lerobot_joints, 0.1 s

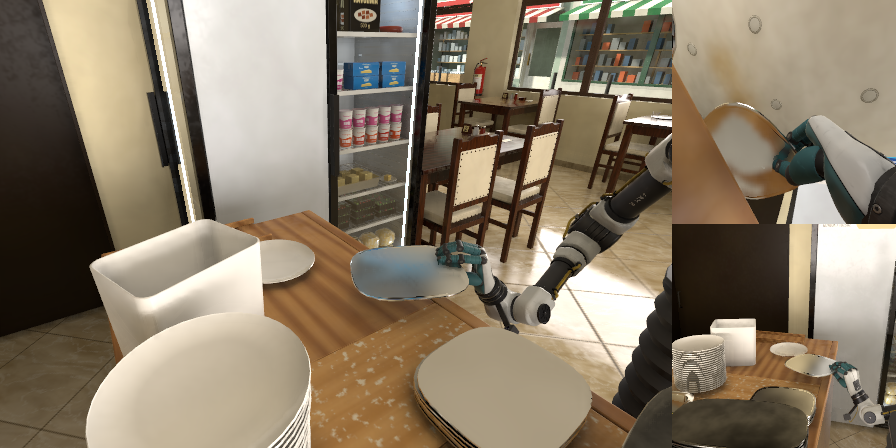R joints -26 30 103 50 73 -48, 344 -463 71, 79 -58 21, -8 25 96, 0, tips 18 38 124, 23 54 126, 4 53 125, -12 51 122, -26 52 109. Torso joints 333. Camera 917 -7 483, -50 -76 -42, -83 55 -1
{"j1.pos": -26.4, "j2.pos": 30.3, "j3.pos": 102.9, "j4.pos": 50.4, "j5.pos": 73.2, "j6.pos": -48.2, "grip.pos": 0, "thumb_x.pos": 17.5, "thumb_y.pos": 38.2, "thumb_z.pos": 124.4, "index_x.pos": 22.8, "index_y.pos": 54.2, "index_z.pos": 126.3, "middle_x.pos": 3.6, "middle_y.pos": 52.7, "middle_z.pos": 125.1, "ring_x.pos": -12.0, "ring_y.pos": 51.1, "ring_z.pos": 122.0, "little_x.pos": -26.5, "little_y.pos": 52.0, "little_z.pos": 109.5, "t1.pos": 332.9}

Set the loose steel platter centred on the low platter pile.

{"j1.pos": -28.0, "j2.pos": 27.7, "j3.pos": 107.0, "j4.pos": 44.4, "j5.pos": 67.8, "j6.pos": -43.2, "grip.pos": 0, "thumb_x.pos": 14.8, "thumb_y.pos": 68.5, "thumb_z.pos": 110.3, "index_x.pos": 19.2, "index_y.pos": 34.7, "index_z.pos": 117.5, "middle_x.pos": 4.6, "middle_y.pos": 46.0, "middle_z.pos": 121.8, "ring_x.pos": -11.5, "ring_y.pos": 47.2, "ring_z.pos": 120.3, "little_x.pos": -25.3, "little_y.pos": 50.1, "little_z.pos": 108.7, "t1.pos": 332.9}
